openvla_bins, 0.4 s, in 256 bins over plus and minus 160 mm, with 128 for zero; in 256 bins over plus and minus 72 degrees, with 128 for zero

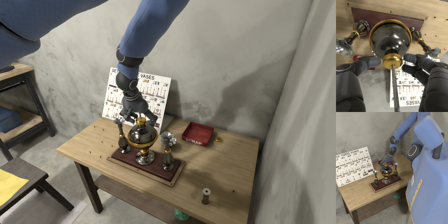R -123 43 877, 8 59 81, -93 -26 28, 52, tips 0 -38 162, 15 36 163, -15 36 163. Base. Camera 1493, -2 -84 -54

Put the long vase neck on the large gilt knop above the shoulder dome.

128 115 119 128 128 128 88 128 128 128 128 128 128 128 128 128 128 128 128
